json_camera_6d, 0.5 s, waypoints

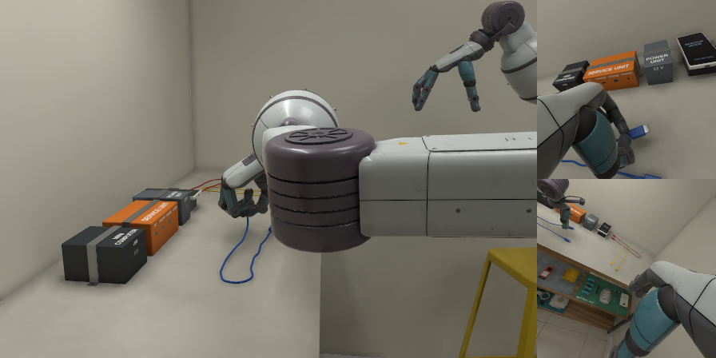R 480 -200 1193, 0 98 22, -96 -7 29, 119, tips 21 -14 152, 30 130 154, 6 130 155. L -48 85 977, 3 91 42, 95 -15 27, 0, tips 24 -47 133, 28 -66 135, 9 -55 81. Base. Camera 337, 0 -98 -22
{"right": {"position": [0.480, -0.200, 1.193], "rotation": [-0.293, 0.207, -0.933, -0.956, -0.068, 0.285], "gripper": 0.119, "thumb": [0.021, -0.014, 0.152], "index": [0.030, 0.130, 0.154], "middle": [0.006, 0.130, 0.155]}, "left": {"position": [-0.048, 0.085, 0.977], "rotation": [-0.307, -0.387, 0.869, 0.951, -0.152, 0.268], "gripper": 0.000, "thumb": [0.024, -0.047, 0.133], "index": [0.028, -0.066, 0.135], "middle": [0.009, -0.055, 0.081]}, "base": [0.000, 0.000, 0.000]}

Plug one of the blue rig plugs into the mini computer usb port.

{"right": {"position": [0.480, -0.200, 1.193], "rotation": [-0.293, 0.207, -0.933, -0.956, -0.068, 0.286], "gripper": 0.119, "thumb": [0.021, -0.014, 0.152], "index": [0.030, 0.130, 0.154], "middle": [0.006, 0.130, 0.155]}, "left": {"position": [-0.076, 0.096, 0.883], "rotation": [-0.806, -0.298, 0.512, 0.585, -0.265, 0.767], "gripper": 0.000, "thumb": [0.025, -0.055, 0.129], "index": [0.029, -0.059, 0.131], "middle": [0.009, -0.056, 0.079]}, "base": [0.000, 0.000, 0.001]}
